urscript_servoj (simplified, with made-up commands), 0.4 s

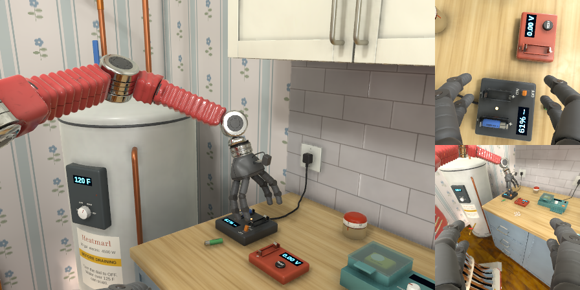R joints 37 38 -8 126 105 -83 69, 393 -108 333, 6 91 -40, 100 -7 -3, 126, tips 18 -74 147, 18 74 147, -18 74 147, -18 -74 147. L joints -50 105 25 76 126 -49 35, 502 605 91, 33 -20 -92, -59 -80 -4, 111, tips 18 64 147, 18 -63 147, -18 -64 147, -18 64 147. Torso joints 503. Camera 569 -313 519, -19 95 -27, 98 19 -1
right: servoj([0.6451, 0.6695, -0.1380, 2.2075, 1.8373, -1.4473, 1.1998])
right: rq_move(0)
right: set_thumb([0.018, -0.074, 0.147])
right: set_index([0.018, 0.074, 0.147])
right: set_middle([-0.018, 0.074, 0.147])
right: set_ring([-0.018, -0.074, 0.147])
left: servoj([-0.8744, 1.8384, 0.4346, 1.3258, 2.1919, -0.8626, 0.6126])
left: rq_move(30)
left: set_thumb([0.018, 0.064, 0.147])
left: set_index([0.018, -0.063, 0.147])
left: set_middle([-0.018, -0.064, 0.147])
left: set_ring([-0.018, 0.064, 0.147])
set_torso([0.503])

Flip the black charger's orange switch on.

right: servoj([0.6429, 0.6701, -0.1371, 2.2081, 1.8367, -1.4471, 1.1988])
left: servoj([-0.5110, 1.4230, 0.5269, 1.7186, 1.5253, -1.0960, 0.9400])
left: rq_move(29)
left: set_thumb([0.018, 0.063, 0.147])
left: set_index([0.018, -0.064, 0.147])
